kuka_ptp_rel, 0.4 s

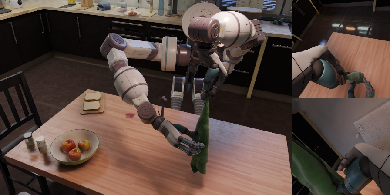R joints -26 142 44 90 50 20 135, 893 -41 259, -8 94 -35, 100 9 0, 30, tips 21 33 153, 30 83 155, 6 84 154. L joints 162 1 -113 46 123 -115 165, 847 -32 463, 26 -27 -93, 52 -77 37, 0, tips 22 -53 154, 31 -66 155, 5 -60 155. Torso joints 286. Camera 1661 -188 937, -85 -8 -53, -11 99 2

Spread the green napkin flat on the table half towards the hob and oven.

R: PTP_REL {A1 -0.73, A2 0.40, A3 0.46, A4 -1.09, A5 0.52, A6 -0.58, A7 -0.21}
L: PTP_REL {A1 -0.04, A2 -0.03, A3 -0.02, A4 -0.08, A5 -0.02, A6 -0.01, A7 -0.06}
